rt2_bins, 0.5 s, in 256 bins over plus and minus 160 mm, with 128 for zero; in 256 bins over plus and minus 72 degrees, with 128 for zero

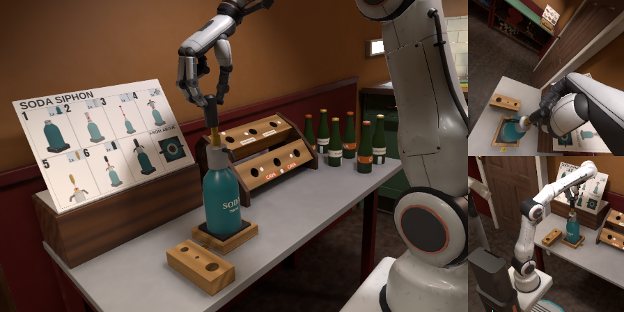R 586 -9 1146, 2 0 -100, 34 94 1, 26, tips 21 41 177, 34 88 178, 8 88 178, -14 61 79, -31 59 72. Base. Camera -41 544 1278, 67 -67 -32, -72 -69 -8

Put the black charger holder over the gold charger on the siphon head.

0 126 126 127 128 128 128 236 128 128 128 128 128 128 128 128 128 128 128 128 128 128 128 128 128 128
